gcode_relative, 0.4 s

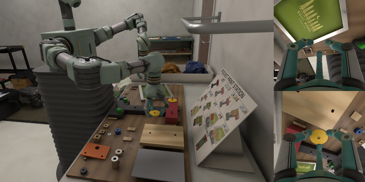R 533 -238 107, -1 0 -100, -100 7 1, 45, tips 0 -31 146, 26 15 146, -26 15 146. L 416 178 140, 0 0 -100, 34 -94 0, 39, tips 0 27 147, 24 -14 146, -24 -14 146. Base. Camera 623 -947 521, -21 90 -39, 98 21 -6

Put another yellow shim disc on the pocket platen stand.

T1 G91 G1 X50.1 Y48.5 Z1.5 A-0.1 B-0.1 C6.6 S30.0
T2 G91 G1 X-0.1 Y0.7 Z-0.1 A0.0 B0.0 C0.0 S38.2
